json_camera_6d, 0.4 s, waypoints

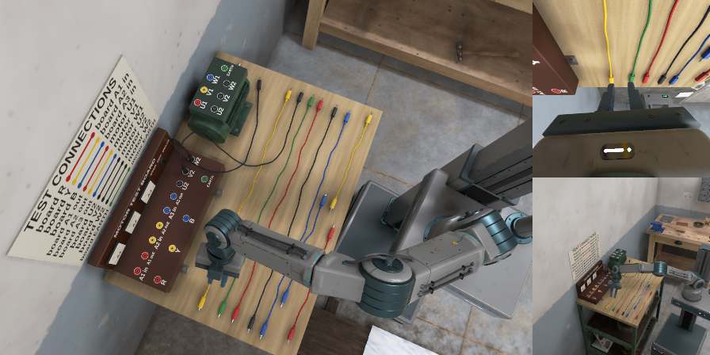R -128 268 1052, -16 69 70, 97 26 -4, 23. Base. Camera 1171, 2 -27 -96
{"arm": {"position": [-0.128, 0.268, 1.052], "rotation": [0.209, -0.674, 0.708, 0.966, 0.257, -0.040], "gripper": 0.023}, "base": [0.000, 0.000, 0.000]}

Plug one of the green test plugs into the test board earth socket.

{"arm": {"position": [-0.112, 0.322, 1.063], "rotation": [0.261, -0.461, 0.848, 0.922, 0.378, -0.078], "gripper": 0.023}, "base": [0.000, 0.000, 0.000]}
